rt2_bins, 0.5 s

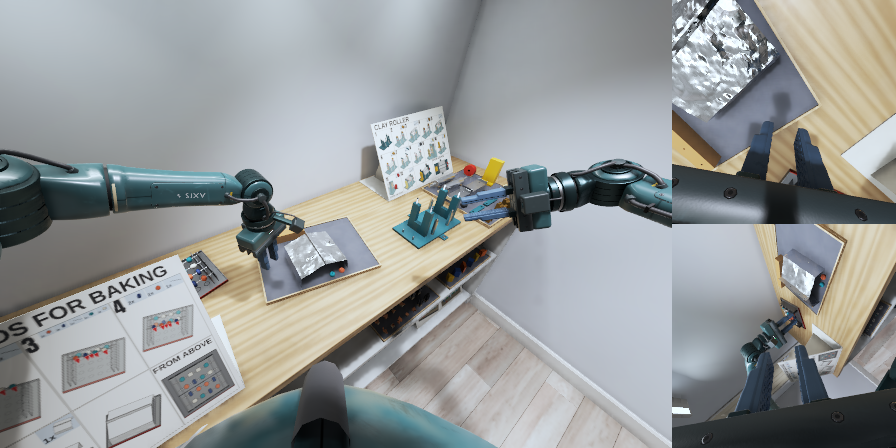R 487 -285 280, 23 89 -40, -45 -27 -85, 24. L 516 145 112, 0 2 -100, -89 46 1, 24. Base. Camera 114 -3 573, 76 -3 -65, -4 -100 0

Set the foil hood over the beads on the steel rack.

0 128 128 128 128 128 128 199 142 70 130 125 127 56 200 128 128 128
